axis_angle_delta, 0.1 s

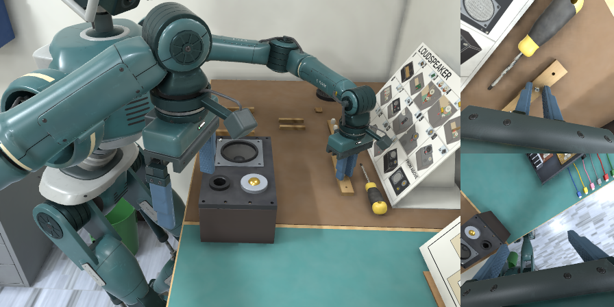R 382 -313 309, 0 0 -100, 0 -100 0, 110. L 556 194 27, 1 -1 -100, -61 -79 0, 20. Base. Camera 591 -676 656, -31 76 -57, 93 38 0

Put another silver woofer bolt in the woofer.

left position: 0.0 0.0 0.0; rotation: 0.01 0.00 -1.00 0.5; gripper: 0.0
base: 0.0 0.0 0.0
